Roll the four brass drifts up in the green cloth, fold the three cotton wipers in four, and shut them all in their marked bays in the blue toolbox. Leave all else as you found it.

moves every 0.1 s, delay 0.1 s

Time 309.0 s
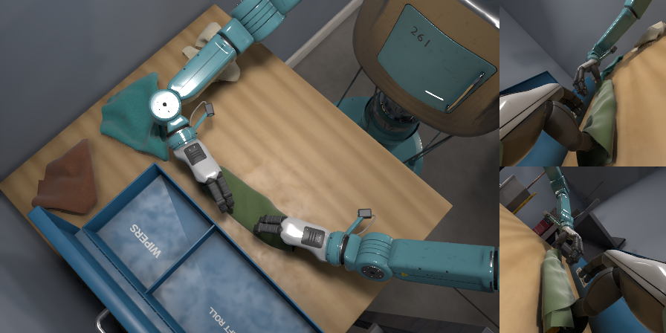C574 R488721297531579447540439432048t515515624i521578625m504578625e508688388 L516722279451586513583551477048t515485624i521422625m504422626e620656259

Lt501498501
hold
hold
hold
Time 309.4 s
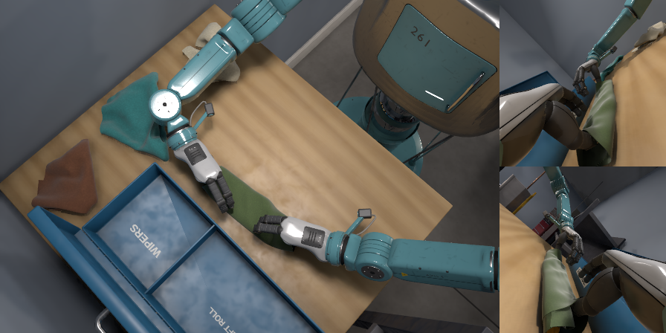C574 R488721297531579447540439432048t515516625i521578625m504578625e508688388 L516722279451586513583551477048t515484625i521422625m504422626e620656259

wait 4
Rt501500500
hold
Rt501500499 Lt500500499
R497501503
R494501506
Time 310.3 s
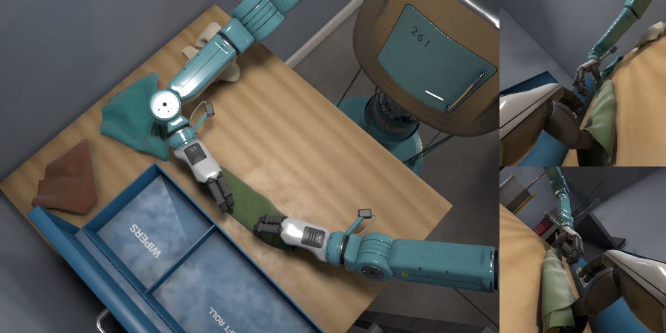C574 R488721297531579447540439432047t515516624i521578625m504578625e508688388 L516722279451586513583551477047t515484624i521422625m504422626e620656259

R490500510499499499500
R487500512498498499500 Lt500501501
R486500513499497499500t499499501
R487500513499497499500t499501501i500499500
